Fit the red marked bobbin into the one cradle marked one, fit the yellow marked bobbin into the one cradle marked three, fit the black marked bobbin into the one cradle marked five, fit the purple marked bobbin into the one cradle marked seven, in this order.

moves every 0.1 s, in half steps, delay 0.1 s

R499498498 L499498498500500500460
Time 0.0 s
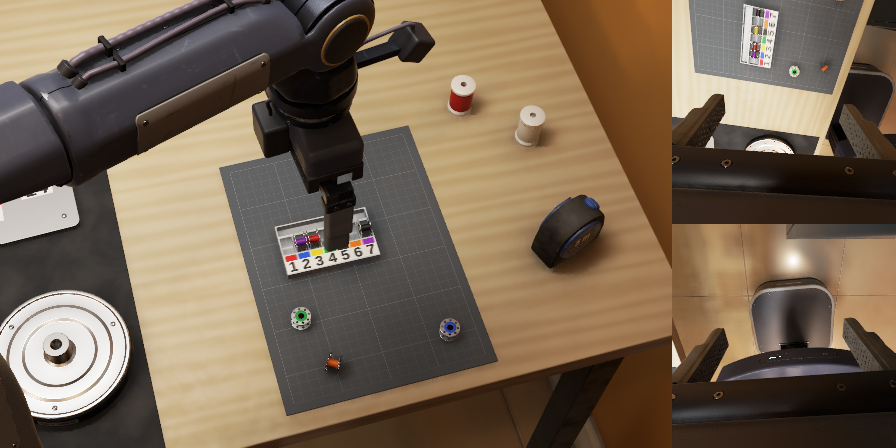C560 R531706285500600500534500406110e501632214 L497704380500600500535500406110e437634331

L500512510500502503460
L500532532497504510460
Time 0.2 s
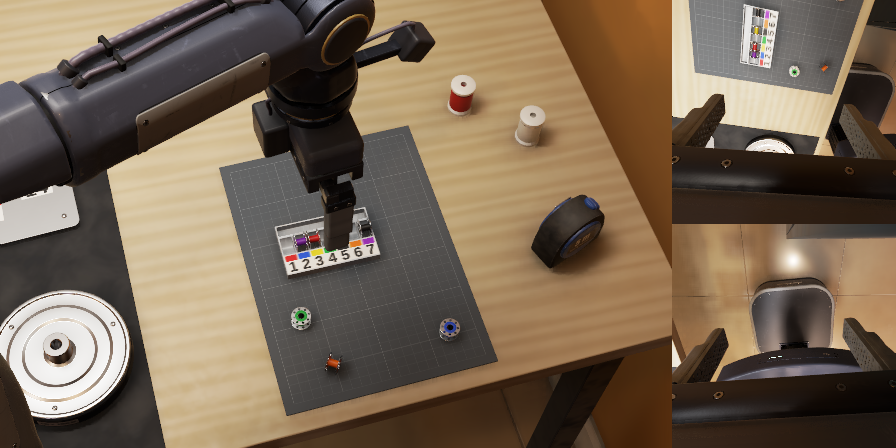C560 R531706285500600500534500406110e501632214 L497704381500600500534500406110e437634331

L500560549494504516460
L501586553493506522460
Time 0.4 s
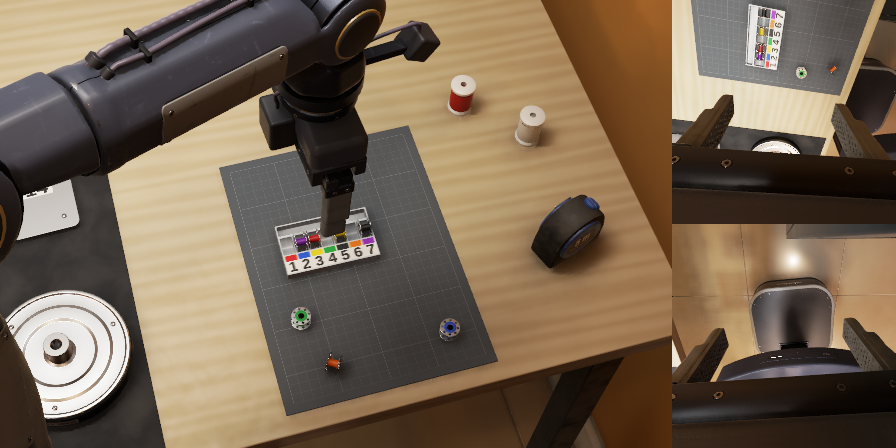C560 R531706285500600500535500406110e501632214 L498709385495600498533500406086e441635334

L498604546493508525460
L496610532495508523463
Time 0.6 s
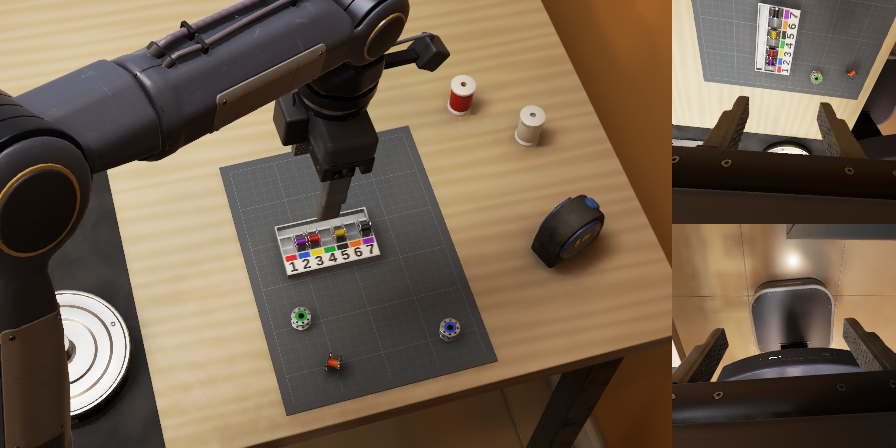C560 R531706285500600500534500406110e501632214 L498723392483598494530500405050e454640343

L496600518495506521500
L496582508497504517500
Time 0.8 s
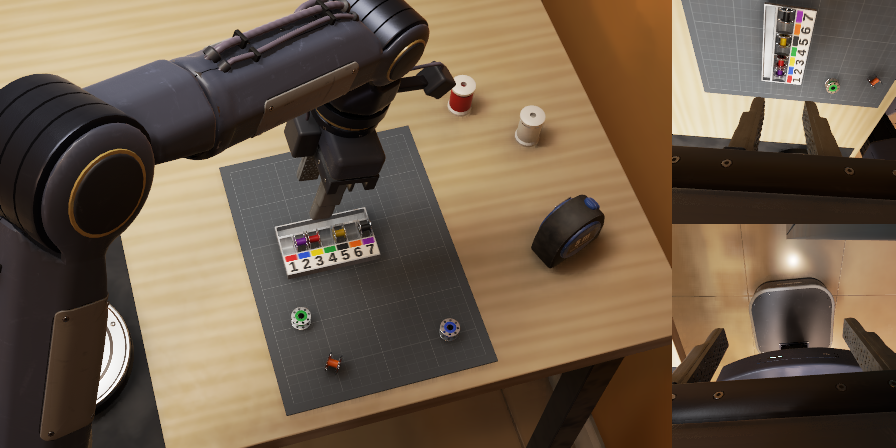C560 R531706285500600500535500406110e501632214 L497734395475597492527499404028e461645348

L496558501498504511500
L496536498499504508500
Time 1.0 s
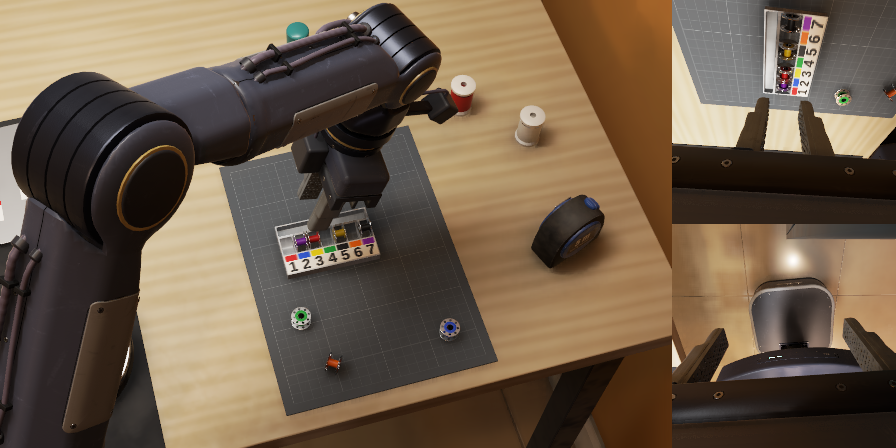C560 R531706285500600500535500406110e501632214 L497740395471595492527500404028e464647350

L498518497
hold
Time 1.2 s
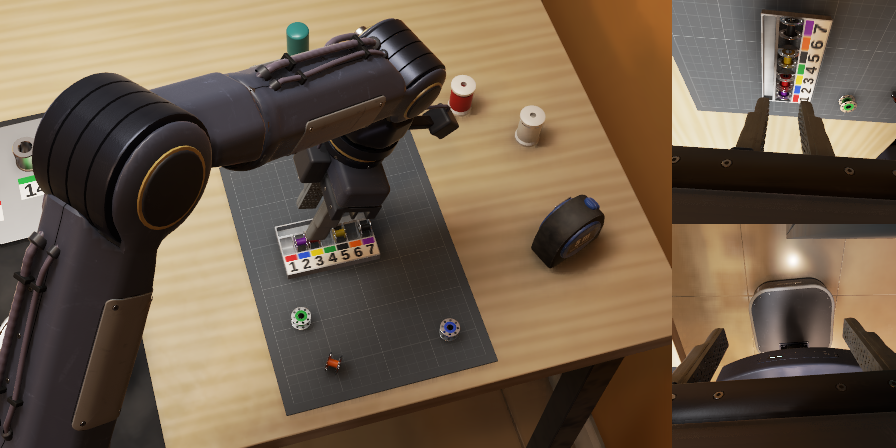C560 R531706285500600500535500406110e501632214 L497744395468594492525500403028e467650352

hold
hold
hold
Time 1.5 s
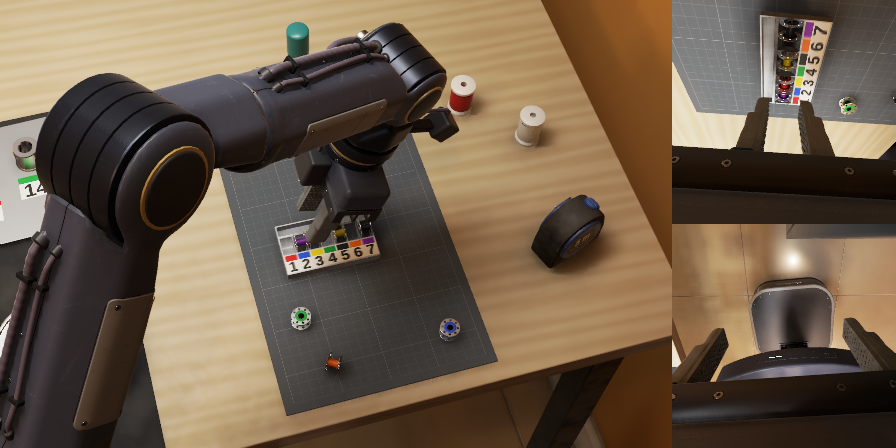C560 R531706285500600500535500406110e501632214 L497744395468595492525500403028e467650351

hold
L498496497
hold
L500496497
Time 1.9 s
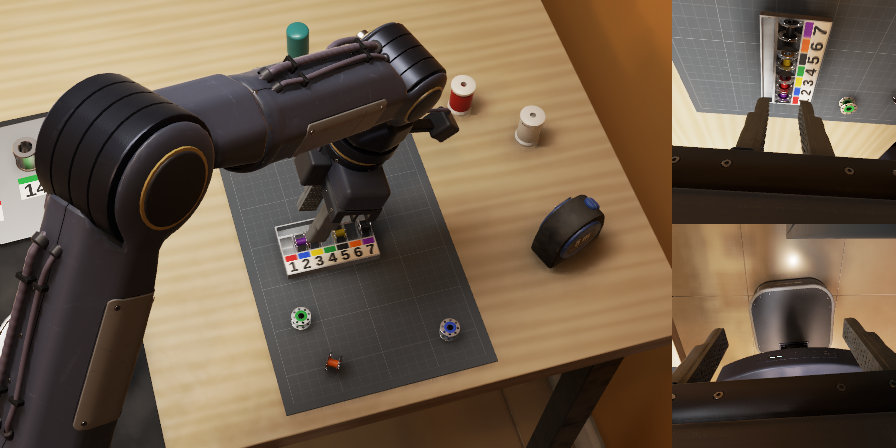C560 R531706285500600500535500406110e501632214 L497744395469595492525500403028e467650351

hold
hold
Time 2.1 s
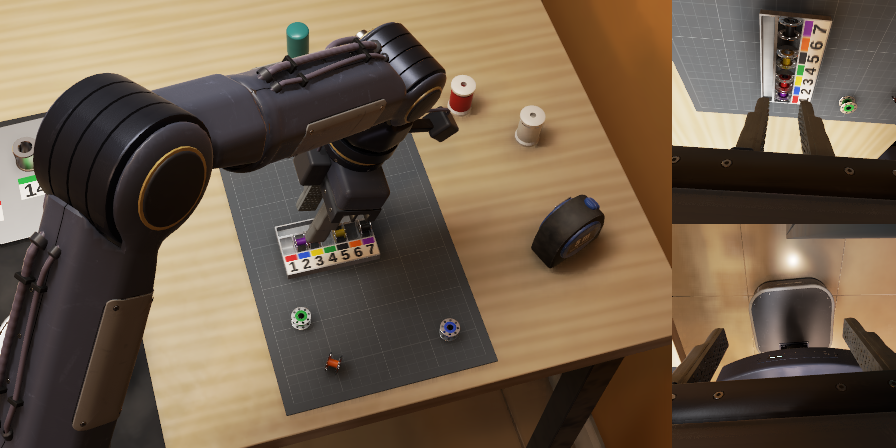C560 R531706285500600500535500406110e501632214 L497744395469595492525500403028e467650351

L497516500
L497534500
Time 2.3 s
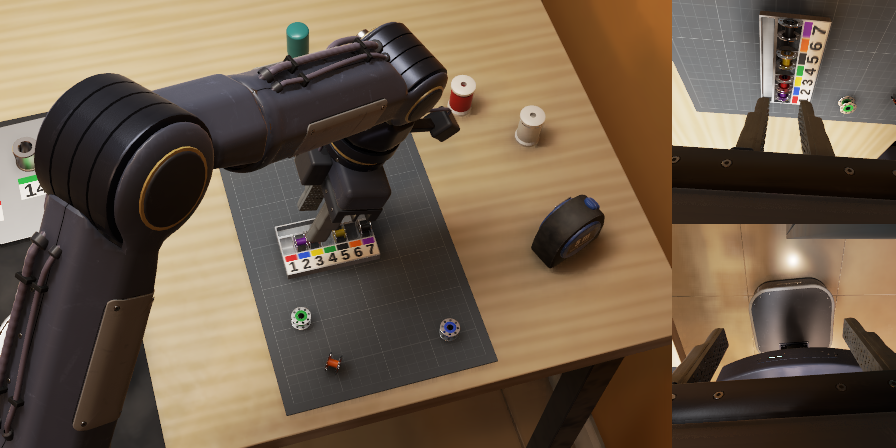C560 R531706285500600500535500406110e501632214 L497744395469595492525500403028e467650351

L499536498
L499526498
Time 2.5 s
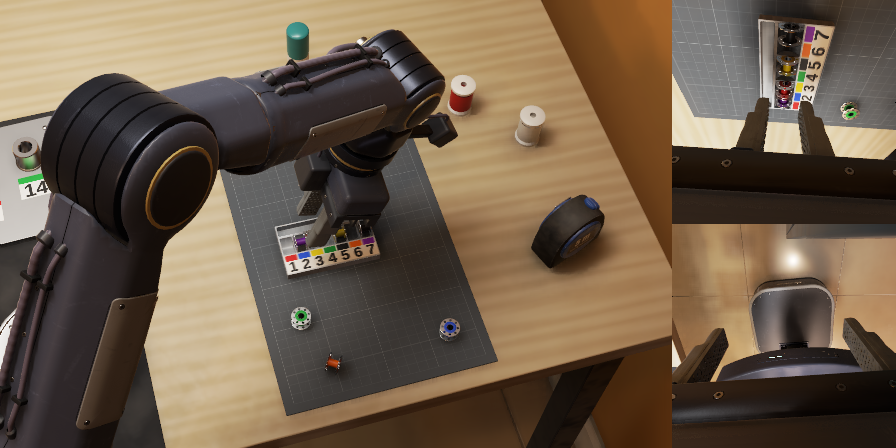C560 R531706285500600500535500406110e501632214 L497748395468595492525500403028e468651352

L498518497
L498510497
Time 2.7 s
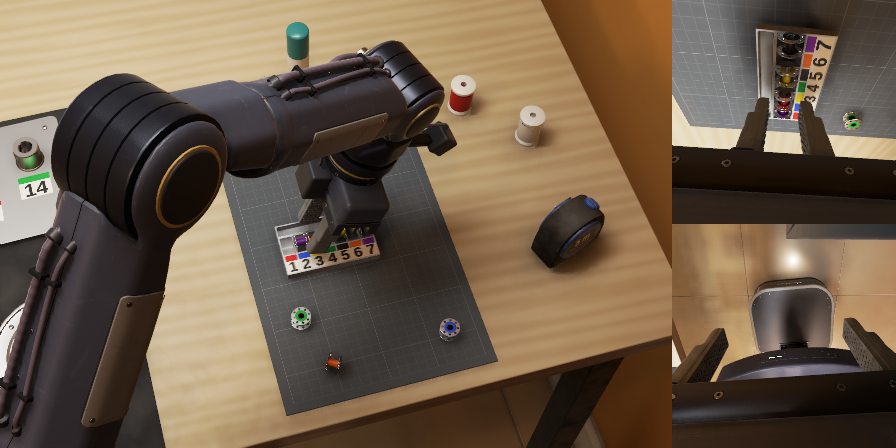C560 R531706285500600500535500406110e501632214 L497752395468595492525500403028e469653354

hold
hold
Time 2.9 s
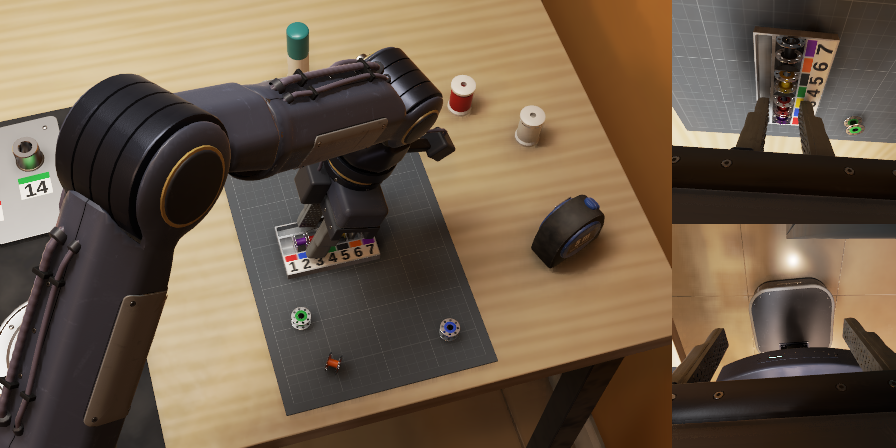C560 R531706285500600500535500406110e501632214 L497752395468595492525500403028e469653354

hold
L499498498500500500497
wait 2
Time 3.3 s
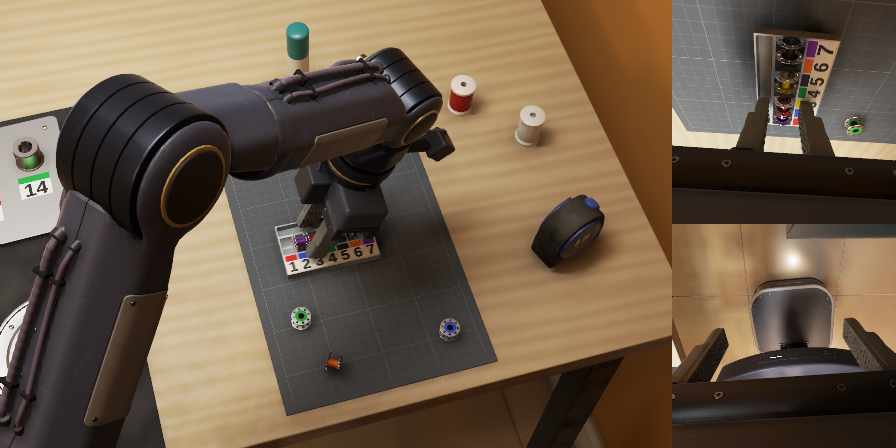C560 R531706285500600500535500406110e501632214 L497753395468595492525500403028e469653354

hold
L499498498500500500497
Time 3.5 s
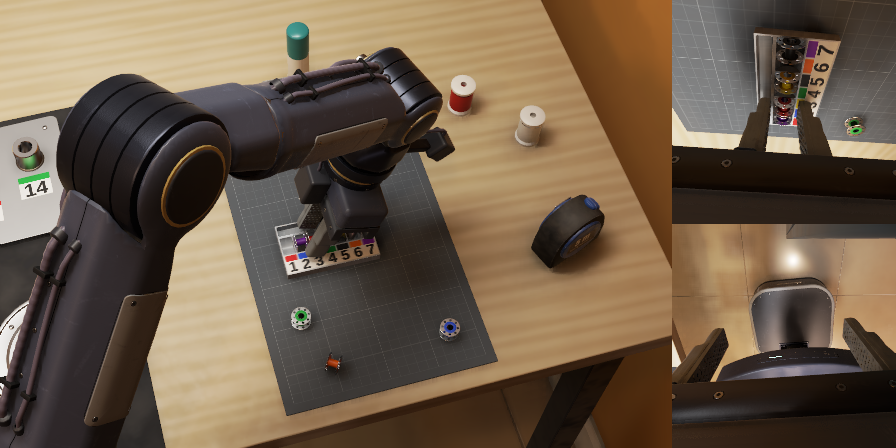C560 R531706285500600500535500406110e501632214 L497753395468595492525500403025e469653354

hold
L499498498500500500497
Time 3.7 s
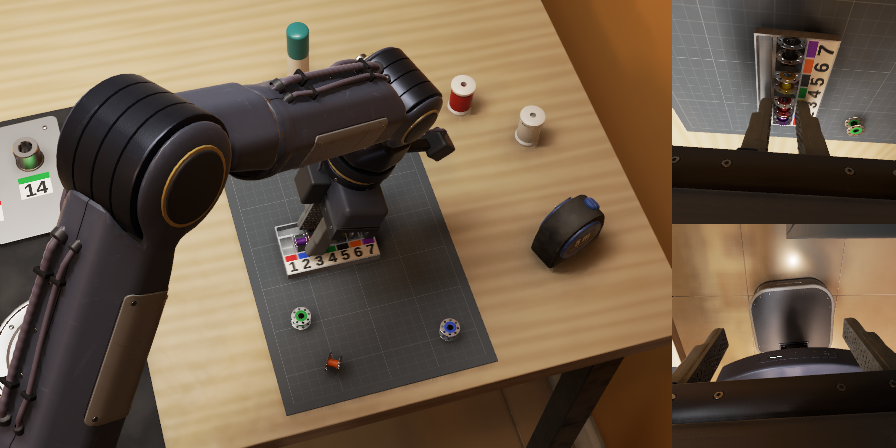C560 R531706285500600500535500406110e501632214 L497753395468594492525500403022e469653354

hold
L500498497502500499497
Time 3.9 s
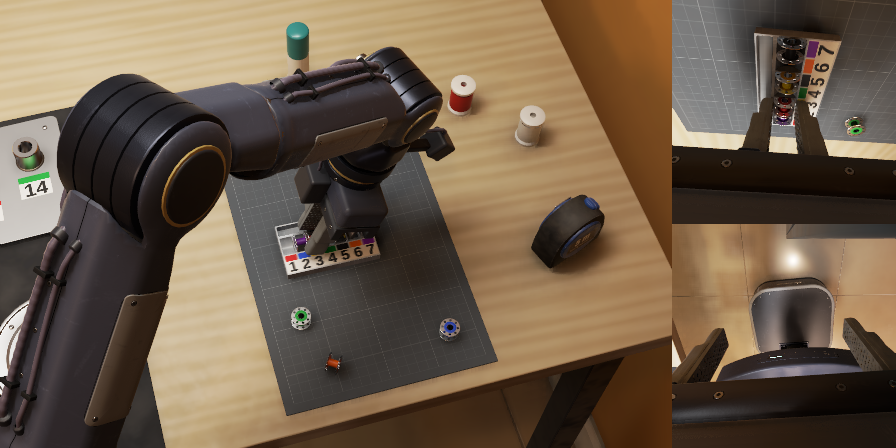C560 R531706285500600500535500406110e501632214 L497753395468594492525500403020e469653354

hold
L499492498
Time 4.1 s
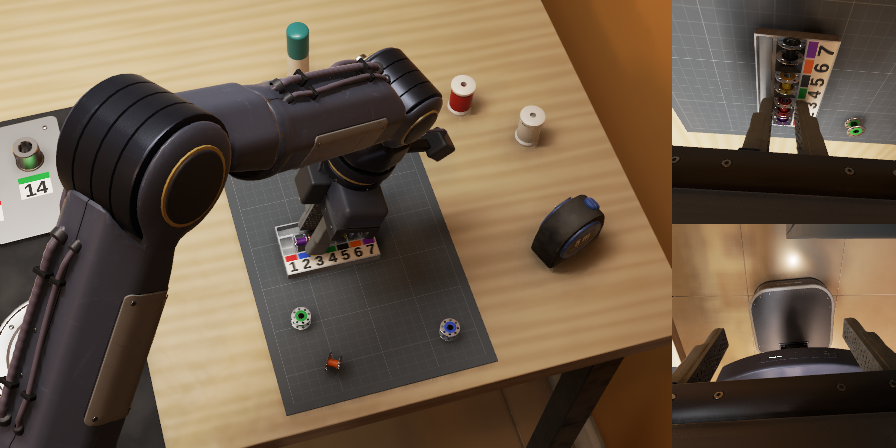C560 R531706285500600500535500406110e501632214 L497753395469595492525500403020e469653354

L497486500
L499478498
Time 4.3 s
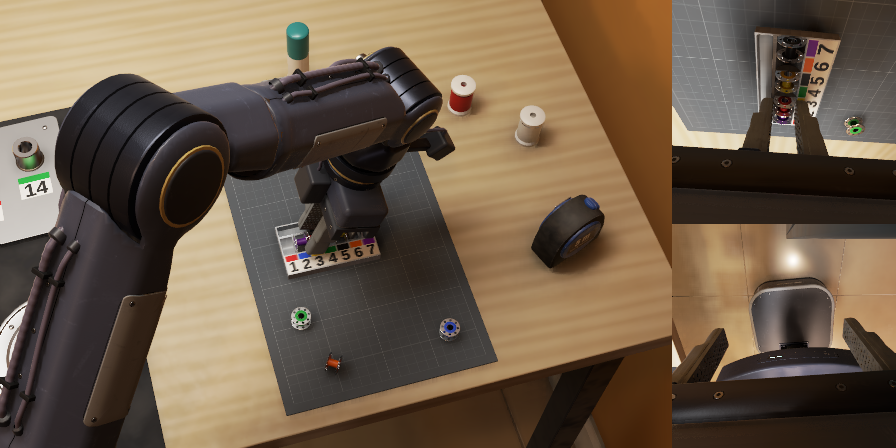C560 R531706285500600500535500406110e501632214 L497751395469595492525500403020e469652353

L499470498
L495470496
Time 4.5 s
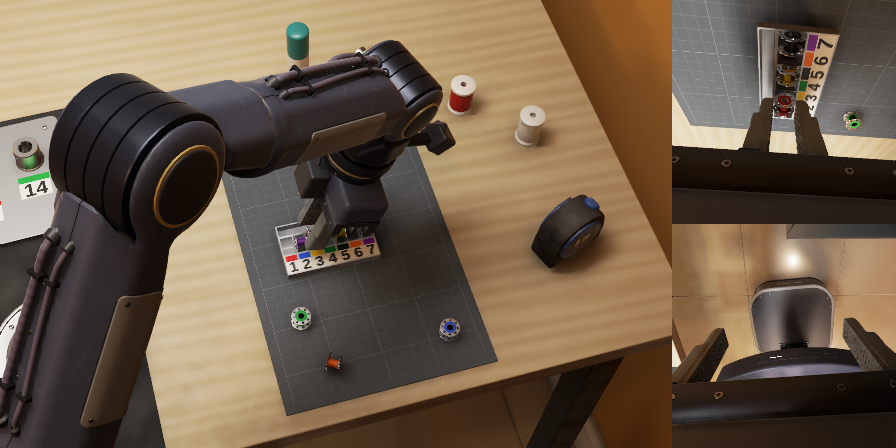C560 R531706285500600500535500406110e501632214 L497749395469595492525500403020e468652353

L489476495
L481484494
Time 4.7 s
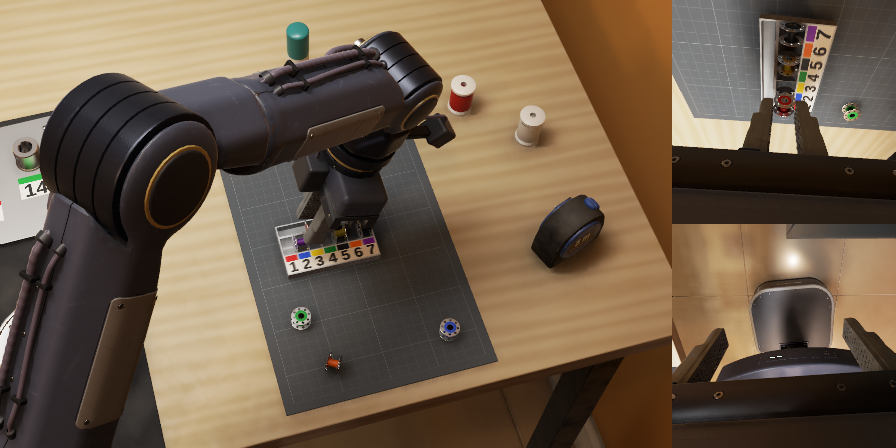C560 R531706285500600500535500406110e501632214 L496746395469595492525500403020e467651352

L474492491
L471500491
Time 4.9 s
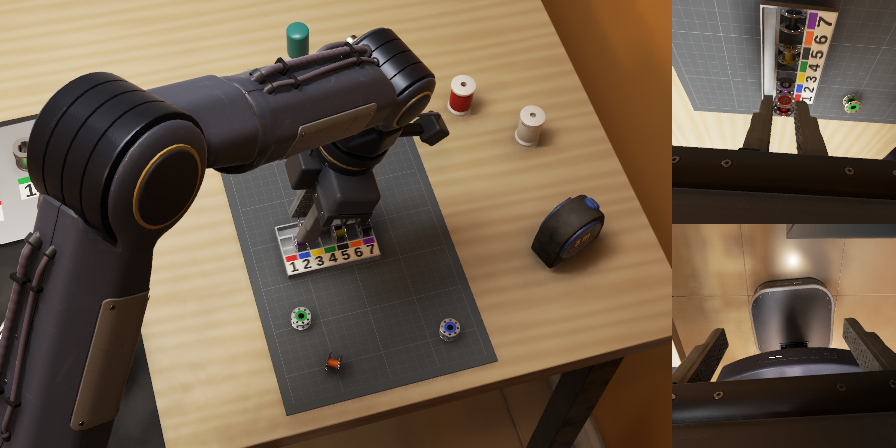C560 R531706285500600500535500406110e501632214 L493745394469595492525500403020e465649351

L477508492
L487510495
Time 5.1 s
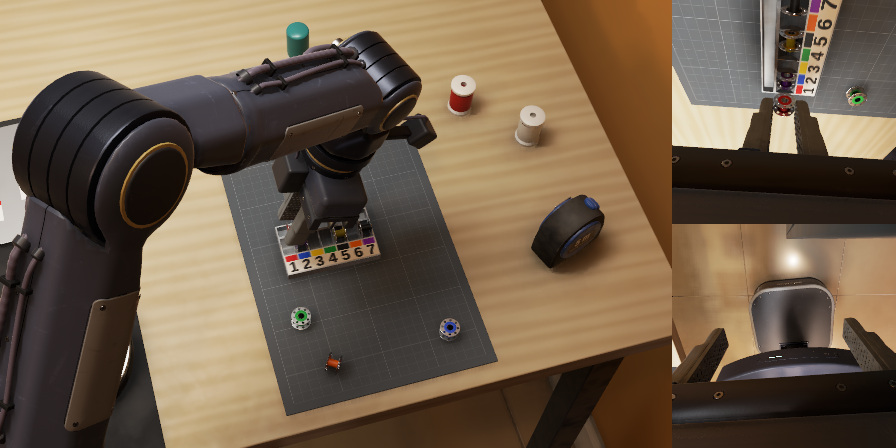C560 R531706285500600500535500406110e501632214 L491746394469595492525500403020e464648351

hold
L498500497
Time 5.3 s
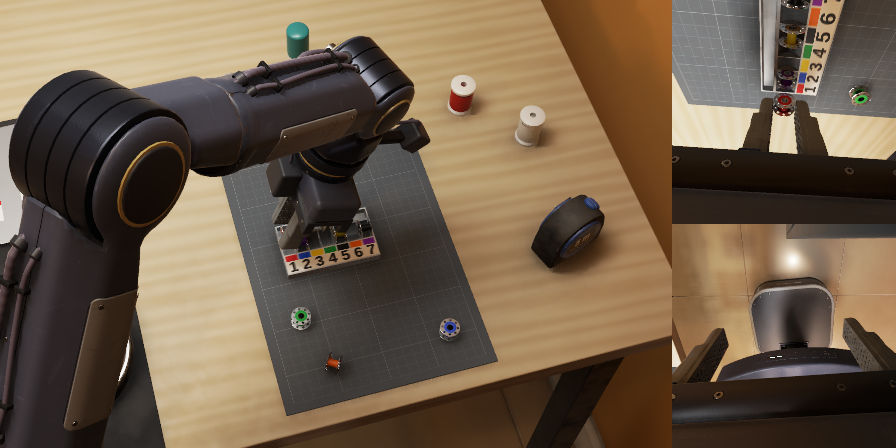C560 R531706285500600500535500406110e501632214 L490747394469595492525500403020e463648351

hold
hold
L499506498
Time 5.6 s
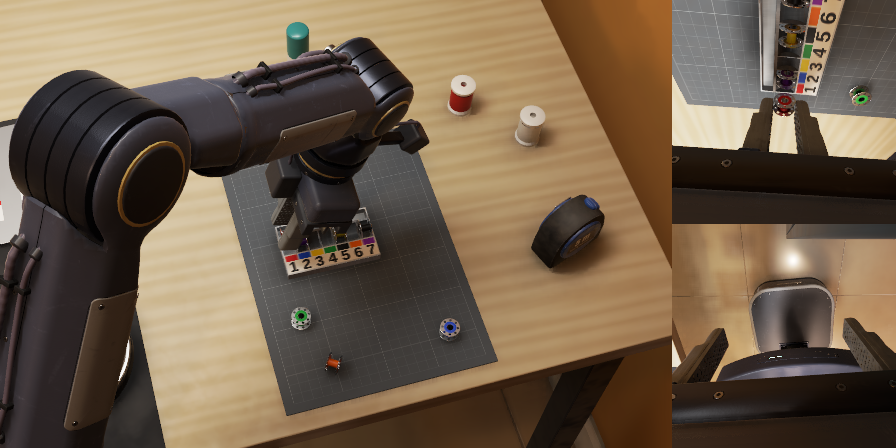C560 R531706285500600500535500406110e501632214 L490747394469595492525500403020e463648351

L498516497500498500500
L499520496
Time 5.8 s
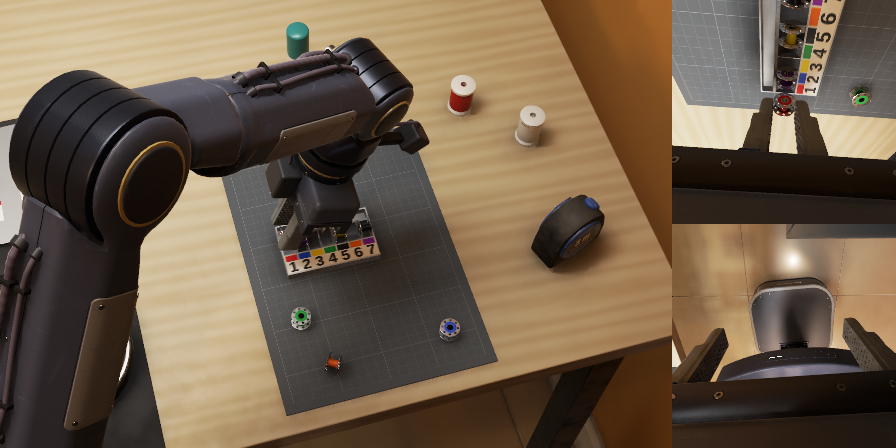C560 R531706285500600500535500406110e501632214 L490748394469595492525500403020e464649351

L500518497
L499514498
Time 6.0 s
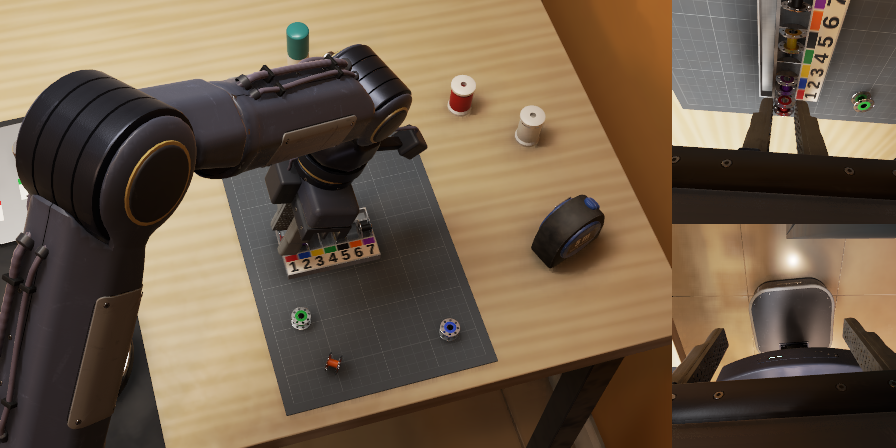C560 R531706285500600500535500406110e501632214 L490750393469595492526500403020e464649352

L499506498
L499502498
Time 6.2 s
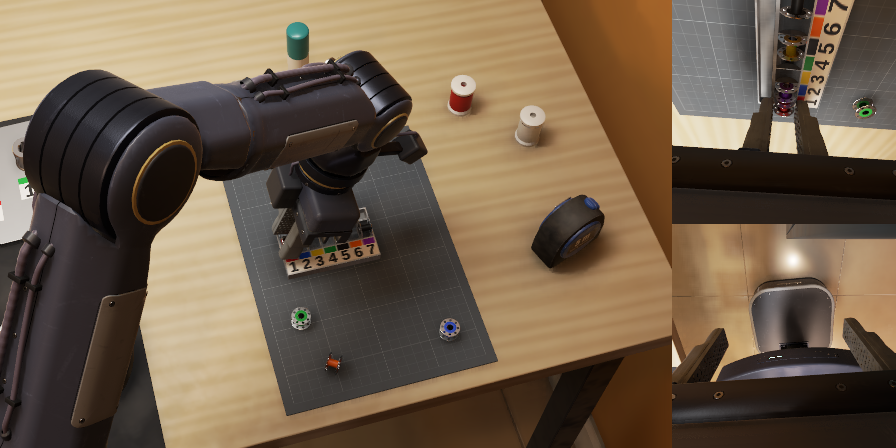C560 R531706285500600500535500406110e501632214 L490752393469595492526500403020e465650352

hold
hold
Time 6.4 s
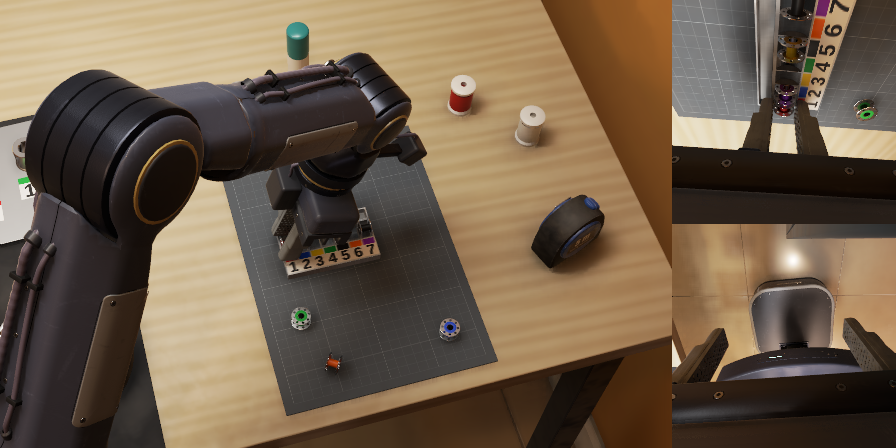C560 R531706285500600500535500406110e501632214 L490752393469595492526500403020e465650352

hold
L500498497500500500508
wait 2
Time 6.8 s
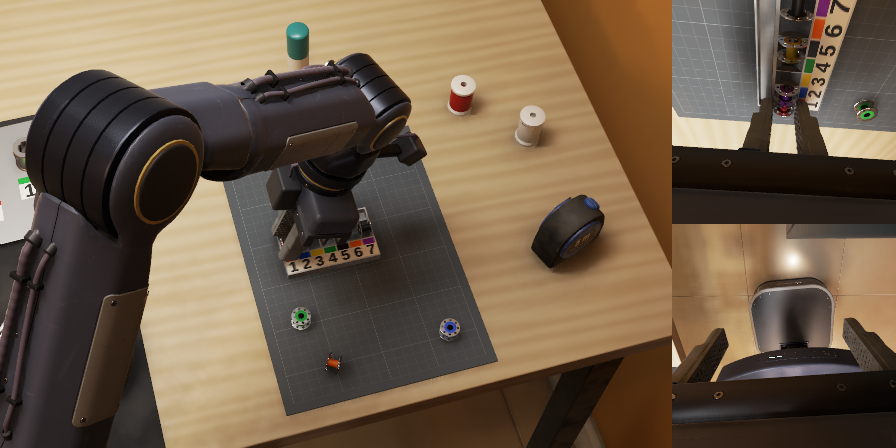C560 R531706285500600500535500406110e501632214 L490753393469595492526500403020e465650352

hold
L507492500
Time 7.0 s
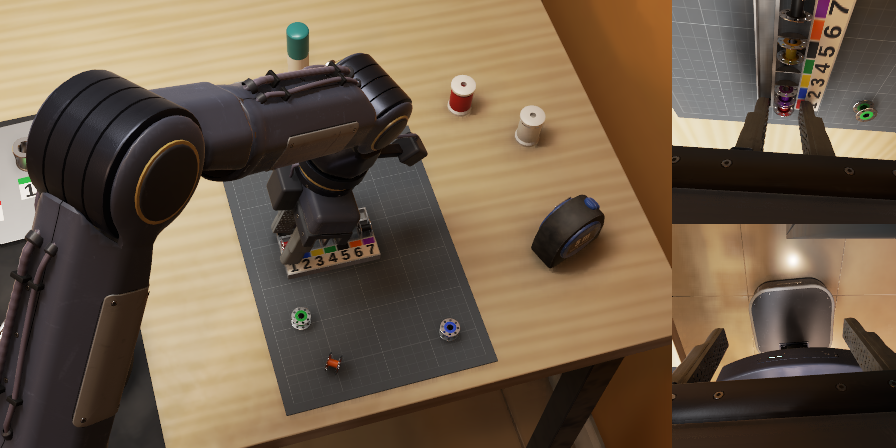C560 R531706285500600500535500406110e501632214 L490753393469595492526500403028e465650352

L521482505
L537482508
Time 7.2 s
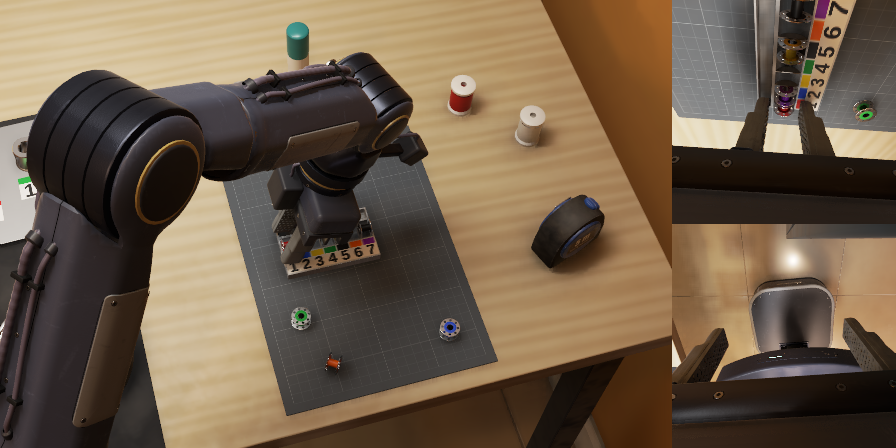C560 R531706285500600500535500406110e501632214 L491751394469595492526500403028e466650352

L549490510
L547500511
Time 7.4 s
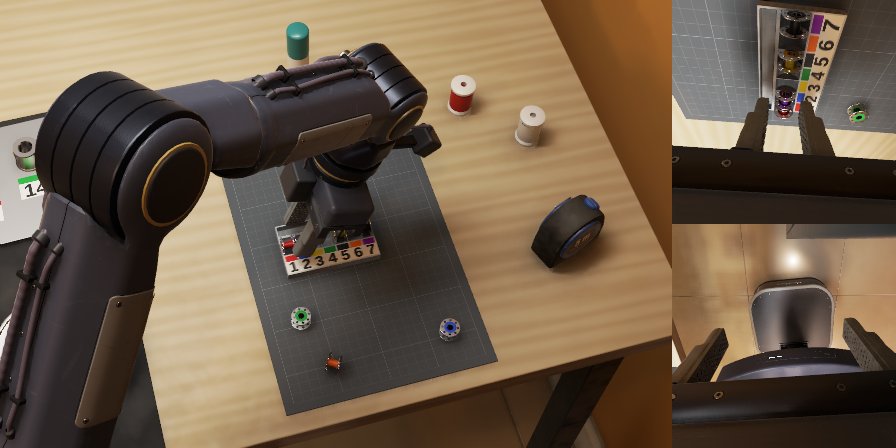C560 R531706285500600500535500406110e501632214 L495750395469595491526500403028e467651353

L537508508
L525510504
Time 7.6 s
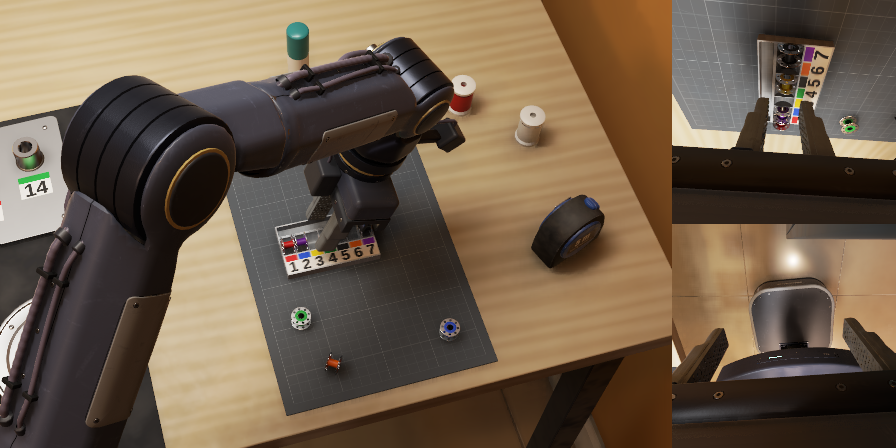C560 R531706285500600500535500406110e501632214 L500750396468595492526500403028e471654354

L511508502
L502504499
